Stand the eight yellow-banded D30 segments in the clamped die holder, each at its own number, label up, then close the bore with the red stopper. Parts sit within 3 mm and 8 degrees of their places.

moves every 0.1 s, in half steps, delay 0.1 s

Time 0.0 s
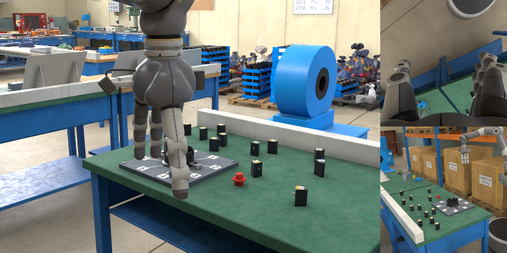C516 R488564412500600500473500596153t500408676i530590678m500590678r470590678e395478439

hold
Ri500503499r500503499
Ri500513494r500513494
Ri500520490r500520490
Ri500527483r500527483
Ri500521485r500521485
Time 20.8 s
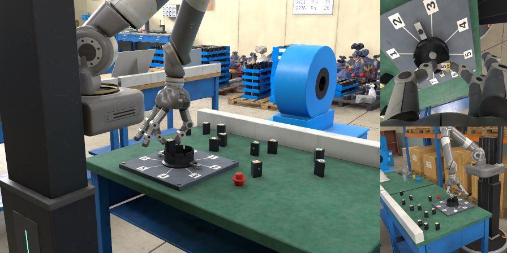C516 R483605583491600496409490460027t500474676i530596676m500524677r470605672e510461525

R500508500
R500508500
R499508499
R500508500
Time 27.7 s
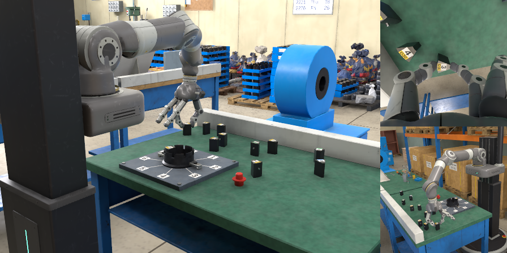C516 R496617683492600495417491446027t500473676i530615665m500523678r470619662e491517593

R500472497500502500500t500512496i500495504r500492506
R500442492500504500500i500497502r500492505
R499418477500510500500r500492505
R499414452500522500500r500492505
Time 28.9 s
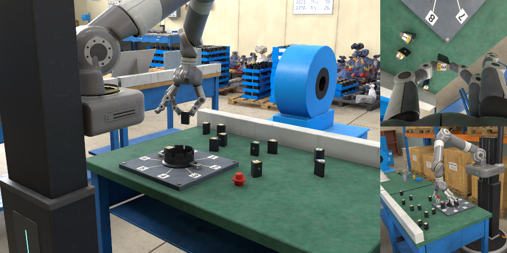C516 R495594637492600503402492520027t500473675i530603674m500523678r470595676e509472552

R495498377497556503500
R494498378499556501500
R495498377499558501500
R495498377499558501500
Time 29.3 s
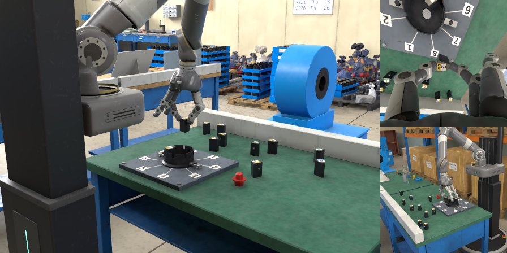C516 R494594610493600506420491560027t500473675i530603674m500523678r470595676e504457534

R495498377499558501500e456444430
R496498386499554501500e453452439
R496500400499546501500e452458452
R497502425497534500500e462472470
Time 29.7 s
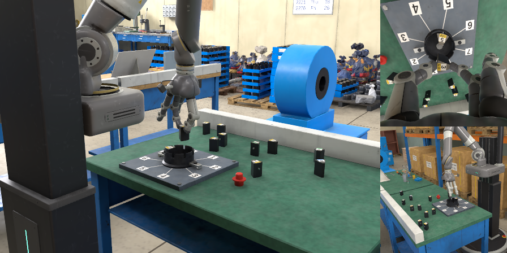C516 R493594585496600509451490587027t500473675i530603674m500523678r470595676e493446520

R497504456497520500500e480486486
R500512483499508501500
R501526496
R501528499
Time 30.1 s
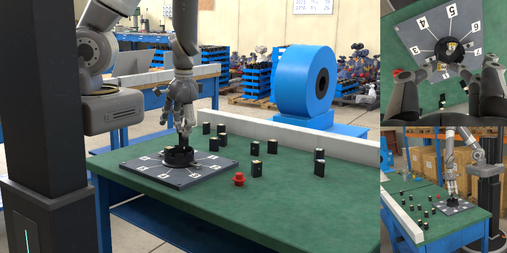C516 R493598578496600508459491591027t500473675i530603674m500523678r470595676e493445520

R499516501
R500504500499500499500
hold
R500498500
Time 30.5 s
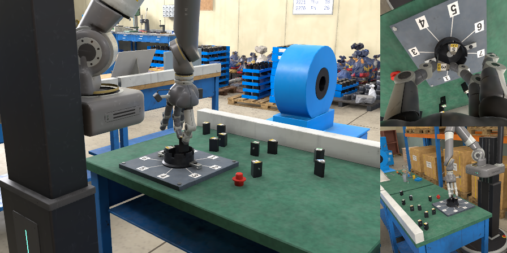C516 R493600579496600508459491591027t500473675i530603674m500523678r470595676e494446522

hold
hold
R499500501
R499506501499500499500
R499508501
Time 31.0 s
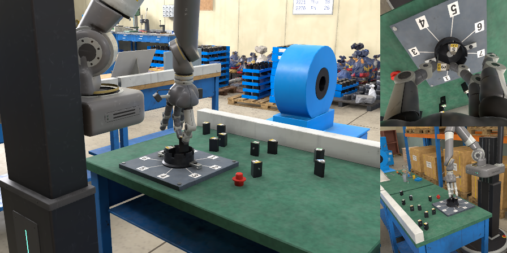C516 R493600579497600508459492591027t500473675i530603674m500523678r470595676e494447524

R497508503
R499508499
R500510497
R500510500500498500500
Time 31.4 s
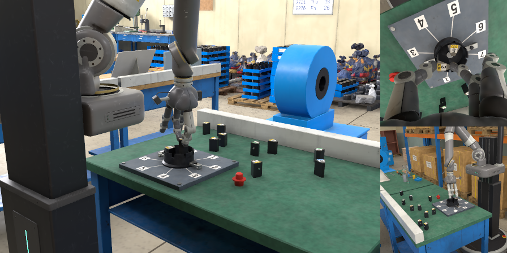C516 R492603579497600507459492591027t500473675i530603674m500523678r470595676e495448526

R500508500
R500508500
R499510499
R500510500
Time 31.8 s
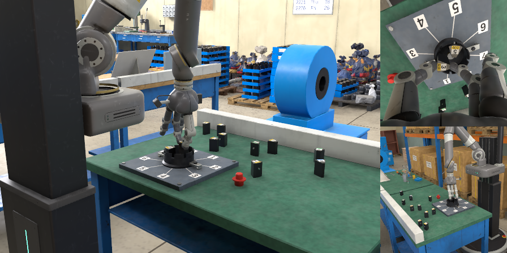C516 R492605579497600507459492591027t500473675i530603674m500523678r470595676e496449528

R500508500
R501508499
R501508499
R500508500
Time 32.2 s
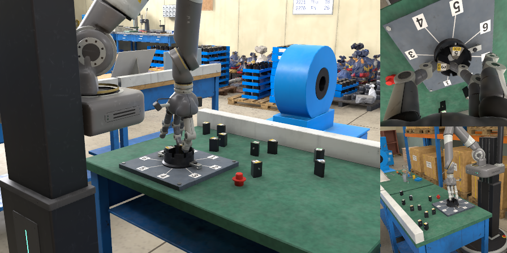C516 R493608579497600507459492591027t500473675i530603674m500523678r470595676e497450530

R500510500
R500510500
R500508500
R500506500
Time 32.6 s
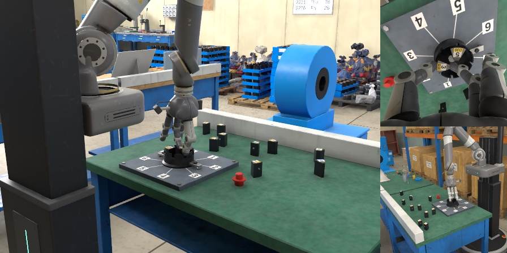C516 R493610579497600507459492591027t500473675i530603674m500523678r470595676e498451533

hold
R500500500
hold
hold
Rt500506498i500503498m500491497
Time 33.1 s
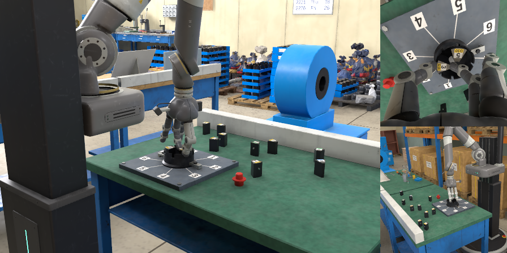C516 R493611579497600507459492591027t500473675i530602674m500523678r470595676e497452534

Rt500501500i500501500m500499500
Rt500499500m500501500
Rt500497500m500502500
Ri500500501
Ri500498501
R500498500i500501500m500502500r500504498
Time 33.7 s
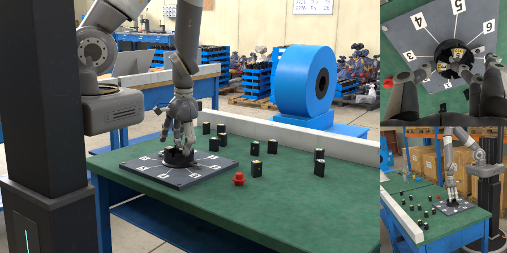C516 R493611579497600507459492591033t500470676i530602674m500526678r470595676e497452534

R500492500
R500482500
R499458499t500501500i500510493r500511494
R499432499i500511492r500518490
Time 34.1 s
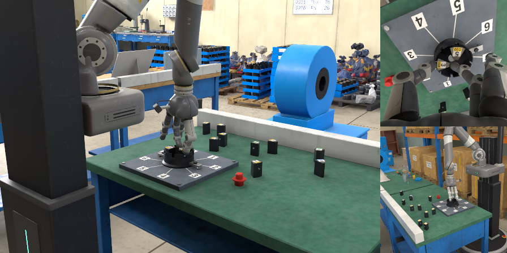C516 R493606579497600507459492591034t500470676i530605672m500527678r470600673e495449529

R499416499t500500501i500511492r500516491
R500410500i500512490r500512492
R501414501t500499500i500510492r500510492e446466435
R500424500i500508494e451474448
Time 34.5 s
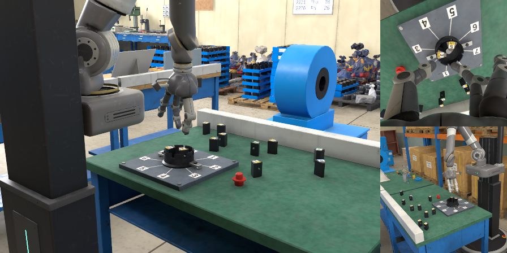C516 R492587579498600507459492591034t500470676i530620660m500528678r470619662e484440514

R500450500r500505496
R500474500i500501499r500503498
hold
R500498500i500502498
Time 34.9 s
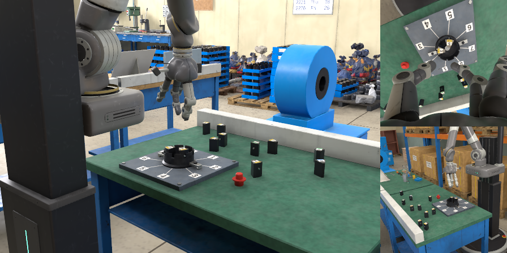C516 R492580579497600507459492591035t500470676i530622659m500528678r470625657e478437509

Ri500503497
Rr500501499
B499500500
Ri500504496 B493500500
Rr500502498 B482500500
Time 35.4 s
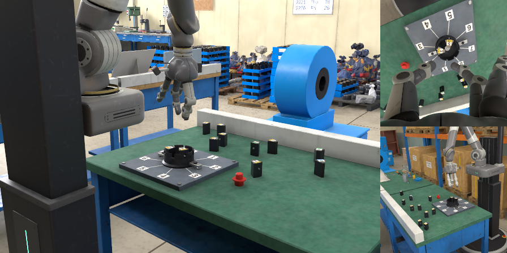C516 R492580578497600507459492591035t500470676i530622660m500528678r470623658e478437509

B469500500
B457500500
B448500499
R499498499 B442500499
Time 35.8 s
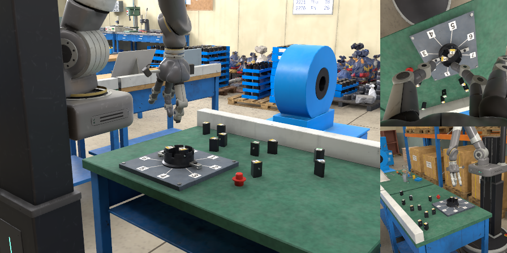C516 R480580564497600507459492591035t500470676i530622659m500528678r470623659e466437495

B439500499
B439500500
B442500500
B447500500
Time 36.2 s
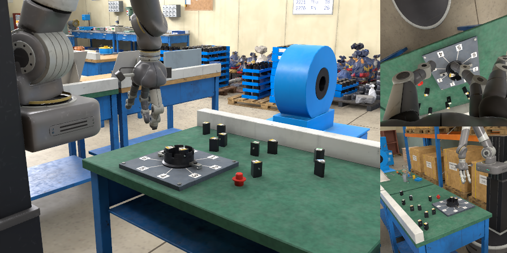C516 R463579544497600507459492591035t500470676i530622659m500528678r470623659e449437475

B456500500
B467500500
B480500500
B493500501
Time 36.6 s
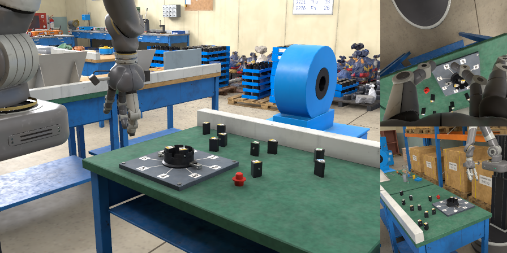C516 R453579533497600507459492591035t500470676i530622659m500528678r470623659e439437463

B506500508
B519500520
B531501534
R500502506 B542502547
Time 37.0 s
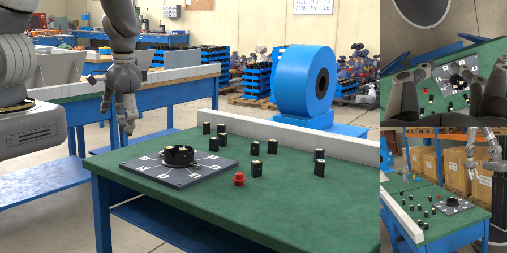C516 R453579538497600507455492589035t500470676i530622659m500528678r470623659e443437472

B551503556
B557503562
B562504566
B564504569
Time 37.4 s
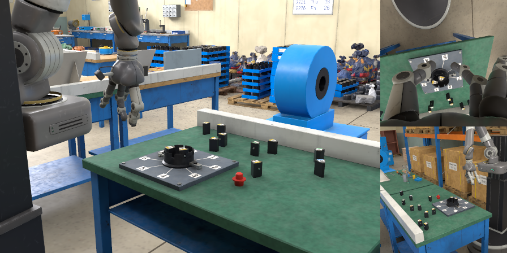C516 R451579568495600506440492580035t500470676i530622659m500528678r470623659e453437502

R499500501 B562504568
B558504564
B553503557
B545502547
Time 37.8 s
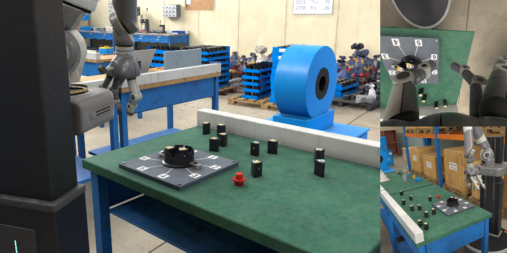C516 R441579600494600505425492566035t500470676i530622659m500528678r470623659e457437535

B534502537
B523501525
R501498496 B510501510
hold
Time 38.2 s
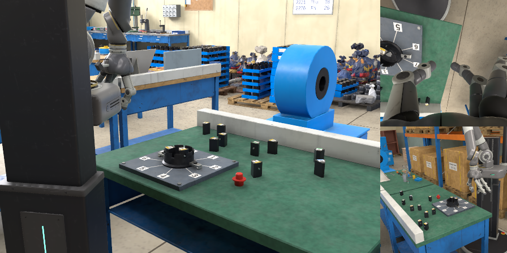C516 R434580616494600504419493558035t500470676i530622659m500528678r470623659e457437549

hold
hold
hold
hold
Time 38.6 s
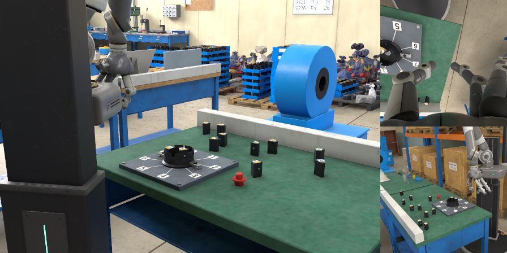C516 R435579615494600505419492558035t500470676i530622659m500528678r470623659e457437548

hold
R504500504500506500500t500497500m500504500
R512500511500518500500
R527500523500544500500t500497500
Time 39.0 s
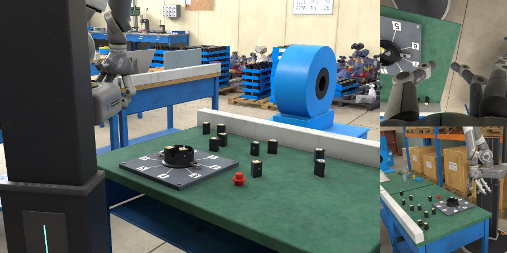C516 R435580616494600505421492561038t500468676i530622659m500529678r470623659e457437549

R542500537500570500500
R555500549500592500500
R565498556500604500500
R568498559501608499500e497508535
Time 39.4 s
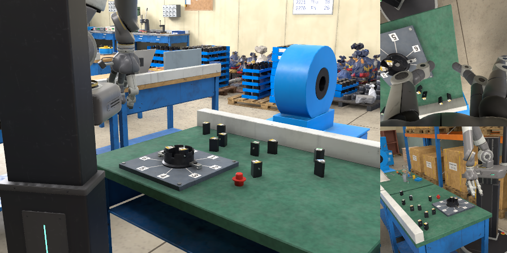C516 R446580625497600507468493595042t500466676i530622659m500531678r470623659e455438555

R568500559501610499500
R568500559501610499500
R567498560501610499500
R567498560501610499500
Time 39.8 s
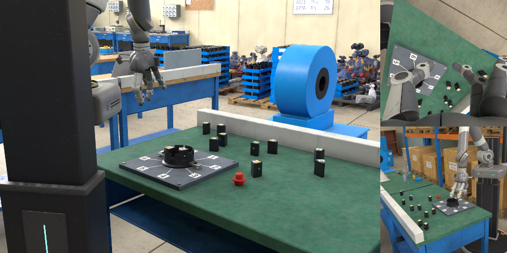C516 R461579638503600506550493586042t500466676i530622659m500531678r470623659e455441565

R568500559501610499500e506526552
R568500559500610497500e509532555
R568500562500610497500e507536559
R567500563501608499500
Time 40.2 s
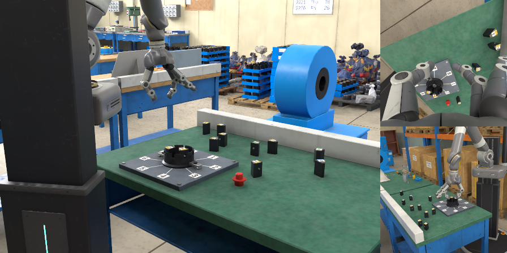C516 R476579651507600501598493519042t500466676i530622659m500531678r470623659e456448578

R567500560501608499500
R568500559500610497500
R568500562500610497500
R568502562501608499500e517564558
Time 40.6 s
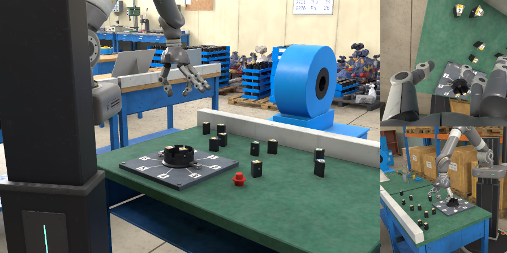C516 R491579665506600494578492438042t500466676i530622659m500531678r470623659e458460592

R568504559501608499500e523572555
R571512556501608499500e523582555
R567524558501602499500e525594555
R558552552501592499500
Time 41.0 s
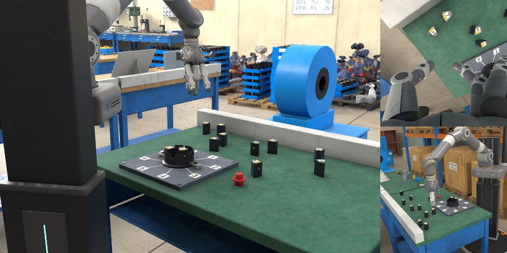C516 R506581678500600491507491401042t500466676i530622659m500531678r470623659e463479605

R551576543501580499500
R536594529501556499500
R520598516501530499500
R510582507
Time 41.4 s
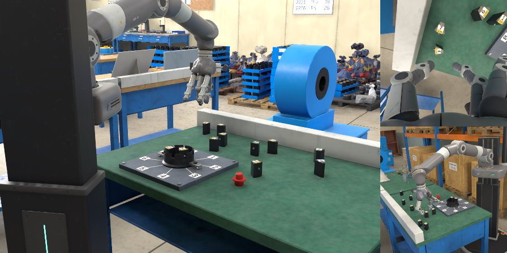C516 R515598686495599491456490411042t500466676i530622659m500531678r470623659e468503613

R506556503
R504530498503500500500
hold
R501502499501500499500
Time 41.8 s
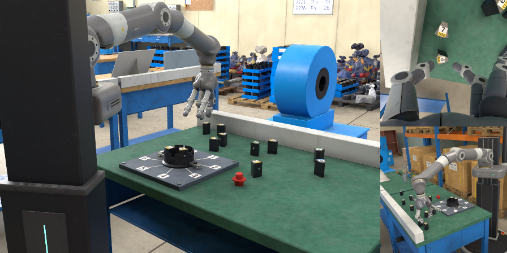C516 R516609686495600492453491412042t500466676i530622659m500531678r470623659e469508613

R500500500
hold
hold
R500510500500496500500
